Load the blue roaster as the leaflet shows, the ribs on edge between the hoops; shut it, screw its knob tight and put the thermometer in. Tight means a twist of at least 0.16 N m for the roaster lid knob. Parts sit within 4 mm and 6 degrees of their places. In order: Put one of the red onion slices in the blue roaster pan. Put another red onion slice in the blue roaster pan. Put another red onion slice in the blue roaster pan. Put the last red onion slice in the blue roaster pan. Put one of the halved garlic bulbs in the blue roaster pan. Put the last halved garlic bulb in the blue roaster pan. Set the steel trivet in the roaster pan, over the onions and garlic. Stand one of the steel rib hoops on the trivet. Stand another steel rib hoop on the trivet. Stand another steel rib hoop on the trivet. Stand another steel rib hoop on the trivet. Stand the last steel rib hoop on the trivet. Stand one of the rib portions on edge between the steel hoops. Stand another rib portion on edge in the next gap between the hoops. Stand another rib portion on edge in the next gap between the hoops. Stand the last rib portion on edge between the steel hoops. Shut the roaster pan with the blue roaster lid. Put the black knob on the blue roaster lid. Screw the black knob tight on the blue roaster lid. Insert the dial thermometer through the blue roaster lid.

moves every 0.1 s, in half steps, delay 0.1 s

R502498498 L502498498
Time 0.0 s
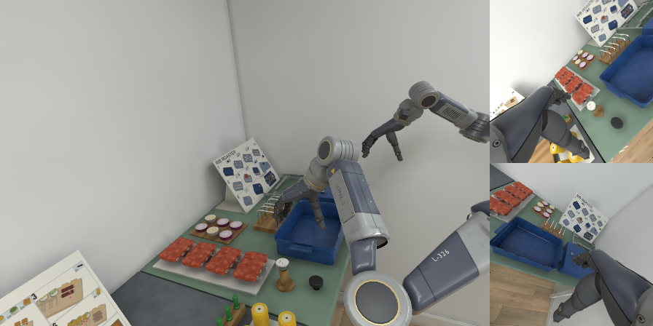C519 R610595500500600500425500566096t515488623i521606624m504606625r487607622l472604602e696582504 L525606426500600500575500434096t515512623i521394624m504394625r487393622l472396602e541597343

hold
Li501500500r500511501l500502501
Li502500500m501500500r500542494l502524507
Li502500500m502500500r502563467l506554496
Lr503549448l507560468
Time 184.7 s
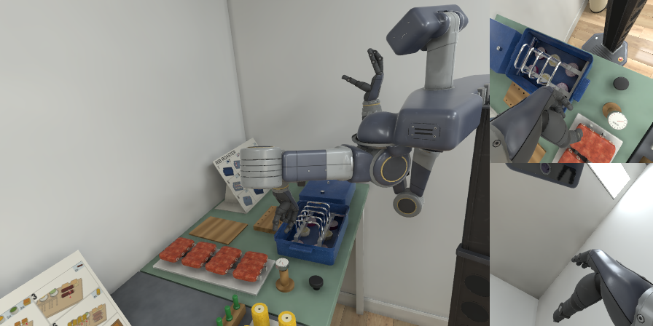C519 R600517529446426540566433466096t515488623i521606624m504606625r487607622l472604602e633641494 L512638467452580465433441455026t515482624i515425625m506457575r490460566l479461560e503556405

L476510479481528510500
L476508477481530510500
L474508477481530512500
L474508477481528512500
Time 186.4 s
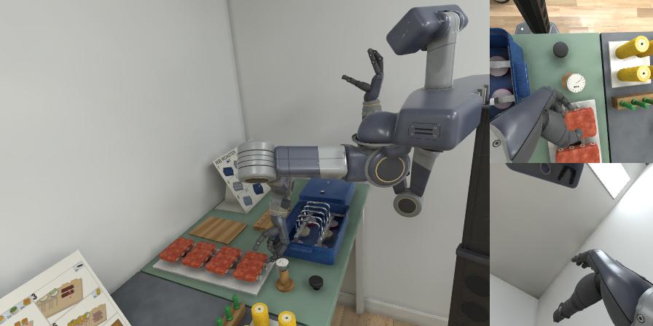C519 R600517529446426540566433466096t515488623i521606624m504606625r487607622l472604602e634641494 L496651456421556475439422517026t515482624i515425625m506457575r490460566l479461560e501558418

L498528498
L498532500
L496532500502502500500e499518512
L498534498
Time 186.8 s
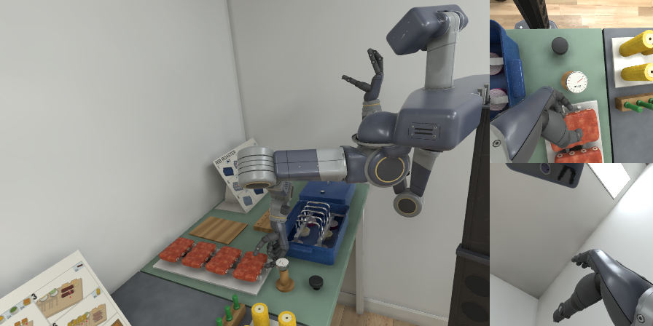C519 R600517529446426540566433466096t515488623i521606624m504606625r487607622l472604602e634641494 L494658455421557476439423517026t515482624i515425625m506457575r490460566l479461560e500562419

L496532500
L492524503
L485516505
L485508507
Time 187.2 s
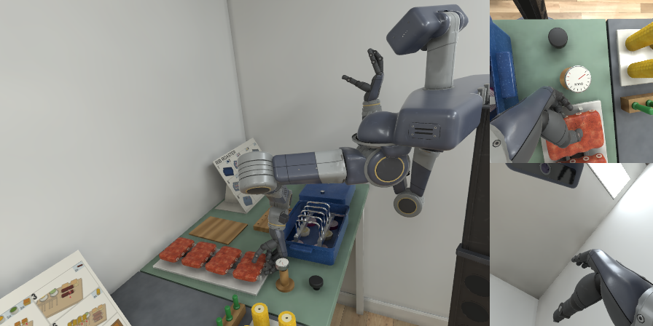C519 R600517529446426540566433466096t515488623i521606624m504606625r487607622l472604602e634641494 L492664456421557476439422517026t515482624i515425625m506457575r490460566l479461560e500567420

L485502507
L491500505
hold
Li500499501
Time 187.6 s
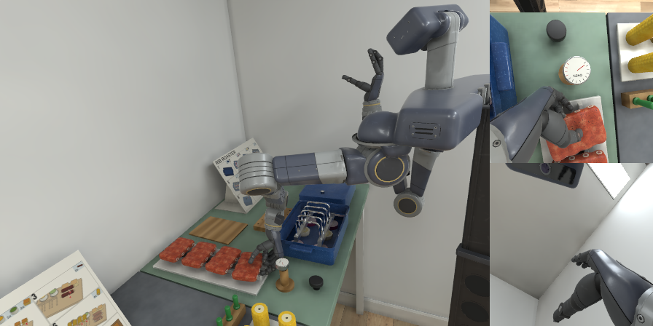C519 R600517529446426540566433466096t515488623i521606624m504606625r487607622l472604602e634641494 L490665457421557477439423517026t515482624i515426625m506457575r490460566l479461560e500567420

Lr501500500
Lt500495500i500503500
L502496498i500506500
L502494498t500495500
L502490498t500496500i500505500r499500500
L502486500t500496500i500501500
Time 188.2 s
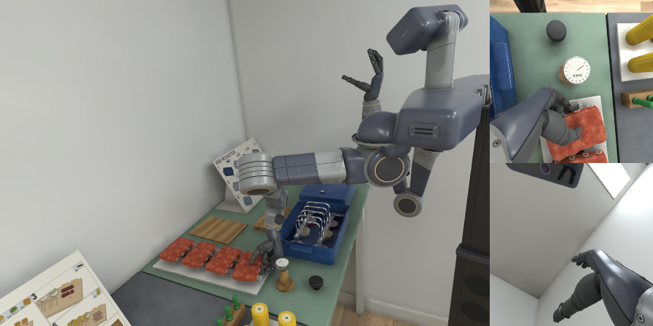C519 R600517529446426540566433466096t515488623i521606624m504606625r487607622l472604602e634641494 L490664457421557477439423517019t515477624i515429626m506457575r491460566l479461560e500566420

L502484500t500496500
L502484500t500496500
L502484500t500495500
L502484500t500496500
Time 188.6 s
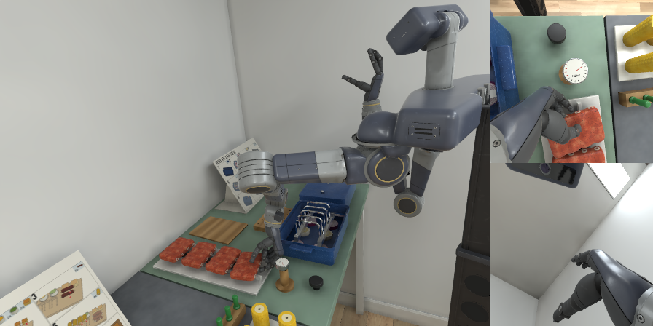C519 R600517529446426540566433466096t515488623i521606624m504606625r487607622l472604602e634641494 L490661457421557477439422517014t515472624i515429626m506457575r490460566l479461560e500564419

L500486500t500496500
L498486500t500496500
L498484500t500496500
L500484502t500496500
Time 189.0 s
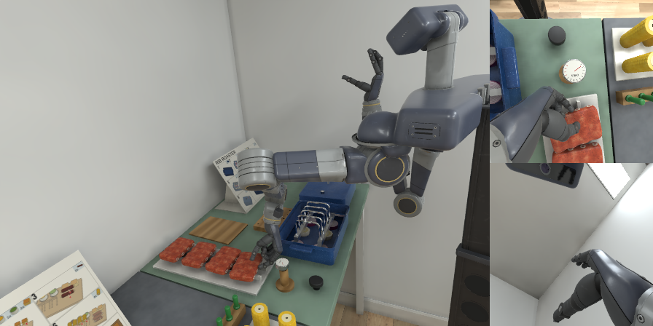C519 R600517529446426540566433466096t515488623i521606624m504606625r487607622l472604602e634641494 L489658457421557477439422517009t516467625i515429626m506457575r490460566l479461560e500562418

L498486502t500496500
L498488502t500496500
L498492502t500496500
L500496500t499496500
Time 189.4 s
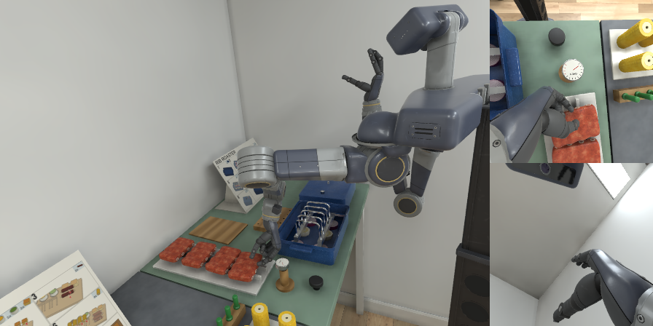C519 R600517529446426540566433466096t515488623i521606624m504606625r487607622l472604602e634641494 L488655458421557477439422517004t516462625i515430626m506457575r490460566l479461560e500561418

Lt499496500
Lt500496498i500507498m500500499l500500499
L504498500t501488495i501516496m500500497r500499498l500500498
Lt500499500i500505500m500499500r501500500l501500500
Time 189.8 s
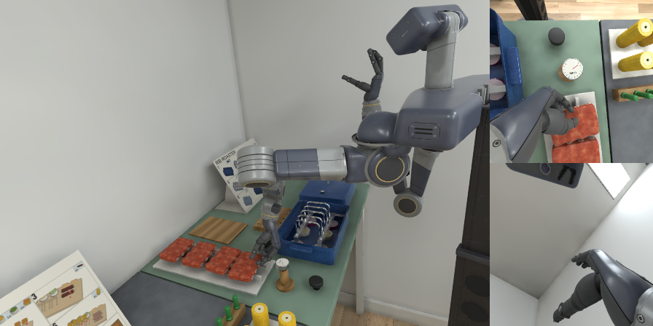C519 R600517529446426540566433466096t515488623i521606624m504606625r487607622l472604602e634641494 L488655458421557476439422517000t515456623i515434625m506457574r490460566l479461559e500561418

Lr500500501l500500501
Li500500501l500500501
Li500503501
Li500504500
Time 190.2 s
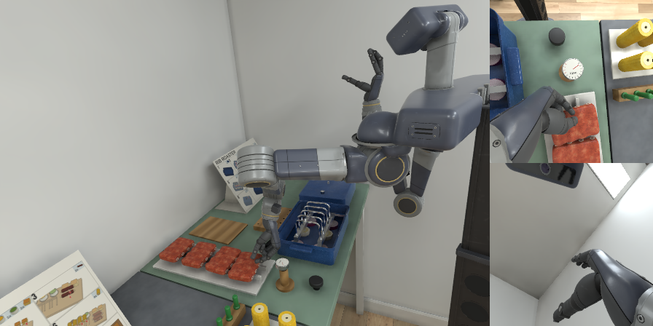C519 R600517529446426540566433466096t515488623i521606624m504606625r487607622l472604602e634641494 L488655458421557476439422517000t515457624i516438625m506456574r490460566l478461560e500561418

Lt500507500i500501500
L502498498502504498500t500518500i499491499e500494496
L502496496502508496500t500524500i499484500e501488488
L504496496503510494500
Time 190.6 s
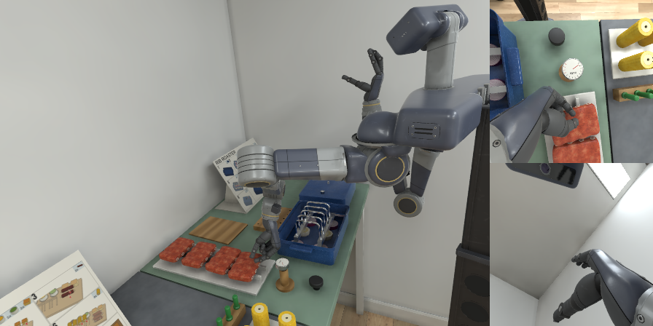C519 R600517529446426540566433466096t515488623i521606624m504606625r487607622l472604602e634641494 L488655458421558479439423518007t515468624i515436625m506456574r490460566l478461560e500560417

L504496496505510494500
L502494496505510494500
L500494496503512494500
L502496496503512494500
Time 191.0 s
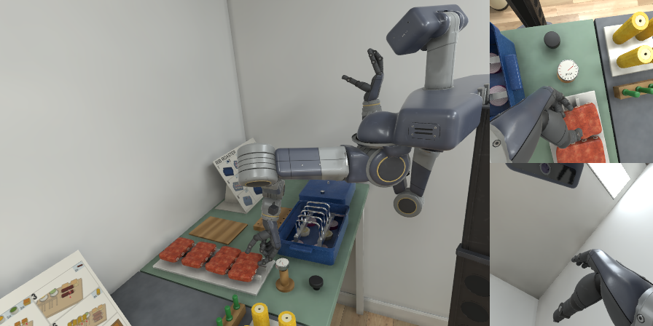C519 R600517529446426540566433466096t515488623i521606624m504606625r487607622l472604602e634641494 L488654457423562487437425521026t515482624i515425625m506456574r490460566l478461560e501558412

L502496498505510494500
L502496496505510494500
L502496496503510494500
L502496496503510494500
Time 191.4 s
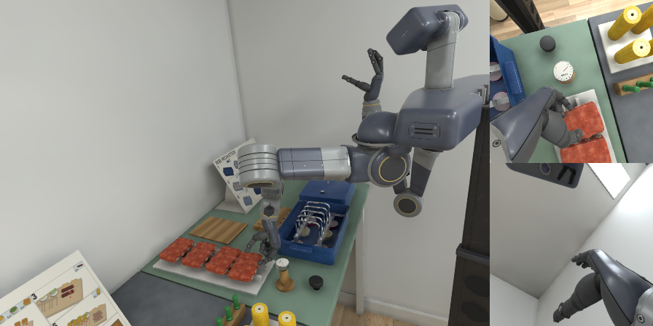C519 R600517529446426540566433466096t515488623i521606624m504606625r487607622l472604602e634641494 L489654457425566495435428524027t515482624i515425625m506456574r490460566l478461560e502557408

L502498498503510494500
L502508498503508494500
L502518498502506496500
L502524498
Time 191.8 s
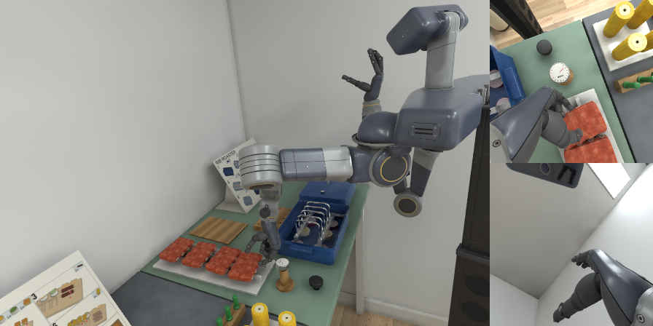C519 R600517529446426540566433466096t515488623i521606624m504606625r487607622l472604602e634641494 L489655457428569501434430527027t515482624i515425625m506456574r490460566l478461560e502558405

L502526500
L502524500502500504500e497514514
L504520498501500506500
L506518499503500506500
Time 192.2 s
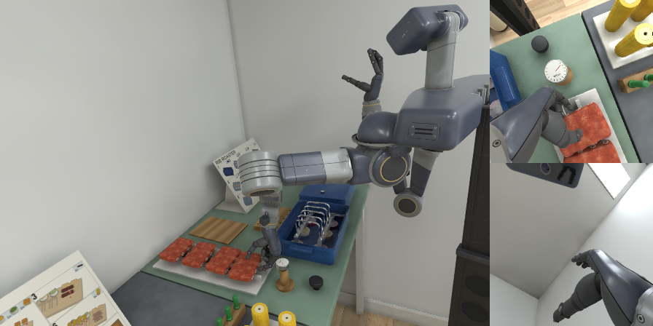C519 R600517529446426540566433466096t515488623i521606624m504606625r487607622l472604602e633641494 L488661457427568502435429527027t515482624i515425625m506456574r490460566l478461560e502562407

L504516500503500506500
L500510500503500506500
L500504502503500508500
L498502502503500508500
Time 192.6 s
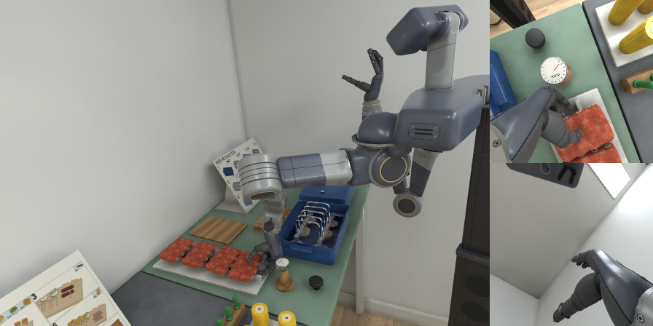C519 R600517529446426540566433466096t515488623i521606624m504606625r487607622l472604602e633641494 L488664457423564504439425525027t515482624i515425625m506456574r490460566l478461560e501564408

L498500502503500506500
L496498502503500506500
L496498502503500508500e501514494
L498500502501500506500e501522492
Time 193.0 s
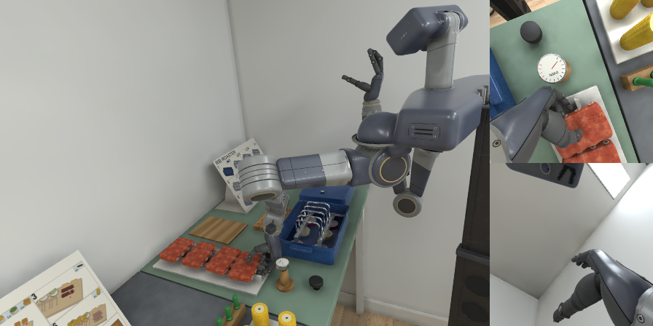C519 R600517529446426540566433466096t515488623i521606624m504606625r487607622l472604602e633641494 L487664458420560505443421523027t515482624i515425625m506456574r490460566l478461560e501565407

L496500502501500506500m500501500e501520490
hold
L494500501
hold
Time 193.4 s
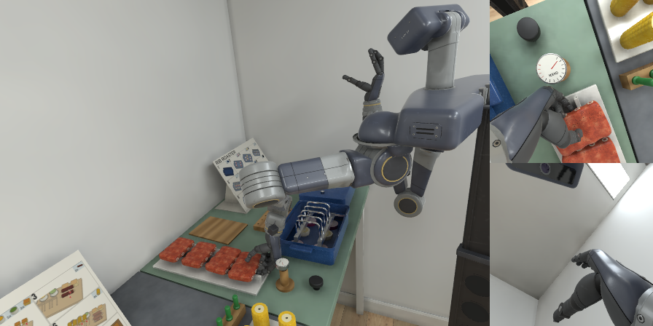C519 R600517529446426540566433466096t515488623i521606624m504606625r487607622l472604602e634641494 L487664458418557506445420523026t515482624i515425625m506457575r490460566l478461560e502568405

hold
L498500500502502498500m499500499
L500498498503504494500
L500498496505506494500
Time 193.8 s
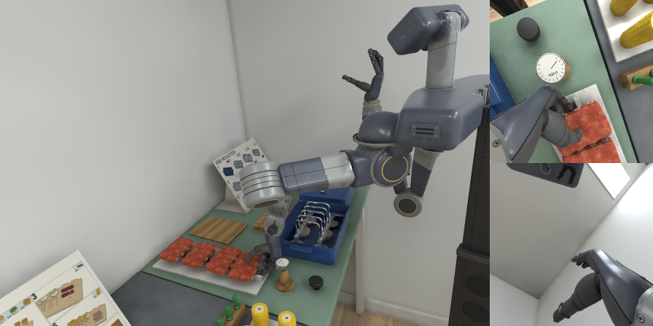C519 R600517529446426540566433466096t515488623i521606624m504606625r487607622l472604602e633641494 L487664458419559508444420523026t515482624i515425625m506457574r490460566l478461560e502567404

L500498496506510497500
L500498496506510497500m501500500
L500496498506508497500
L498498500506508499500
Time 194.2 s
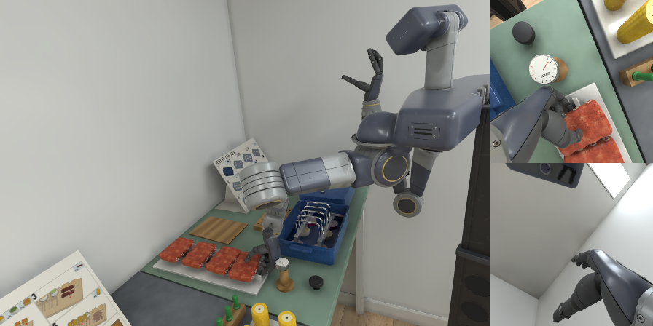C519 R600517529446426540566433466096t515488623i521606624m504606625r487607622l472604602e633641494 L486664458422561515443421523026t515482624i515425625m506457574r490460566l478461560e503566399

L498498502504506500500
hold
L502498500502502500500
hold
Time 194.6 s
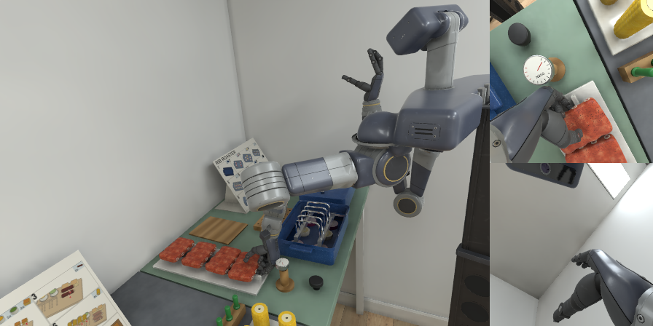C519 R600517529446426540566433466096t515488623i521606624m504606625r487607622l472604602e634641494 L485664458423561520443421523026t515482624i515425625m507457574r490460566l478461560e504565397

hold
Lt500496500i500505500
L502494500500498502500t500495500
L502490500i500506500
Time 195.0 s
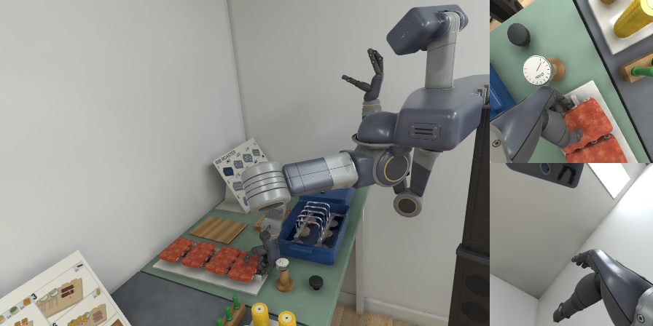C519 R600517529446426540566433466096t515488623i521606624m504606625r487607622l472604602e634641494 L485664458423561520443421523024t515480624i515427626m507457574r490460566l478461560e504565397

L504488500502500502500t500496500i500501500
L504486500t500496500
L502486500
L502486500500500502500t500496500
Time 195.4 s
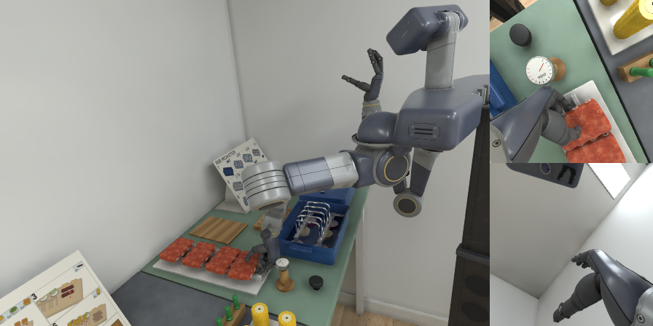C519 R600517529446426540566433466096t515488623i521606624m504606625r487607622l472604602e634641494 L486662458422560520444420522019t515475624i515427626m507457574r490460566l478461560e504564396

L502484500t500496500
L502484500
L500484500t500496500
L500484500
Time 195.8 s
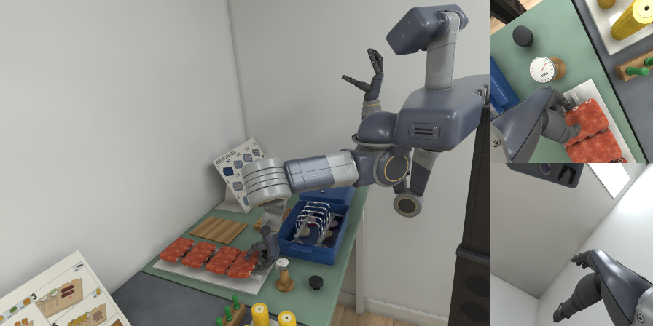C519 R600517529446426540566433466096t515488623i521606624m504606625r487607622l472604602e634641494 L485659458422559520445420522015t515471624i515426626m507457574r490460566l478461560e505562396

L500484502t500497500
L500486502t500497500
L500488502t499497500
L500492500t499497500
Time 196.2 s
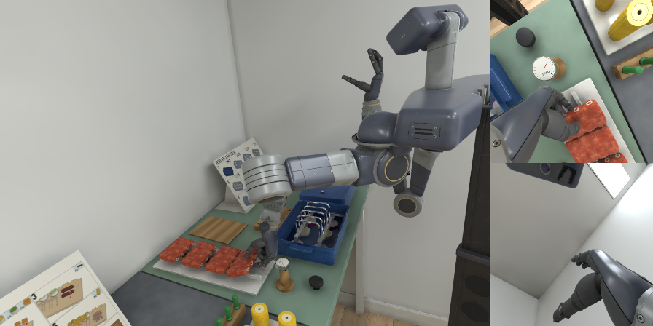C519 R600517529446426540566433466096t515488623i521606624m504606625r487607622l472604602e634641494 L485656458422559520445420522011t515467624i515426626m507457574r490460566l478461560e505560396

L500494500t500497500
Lt500497500
Lt500496500
Lt500500499i500504499
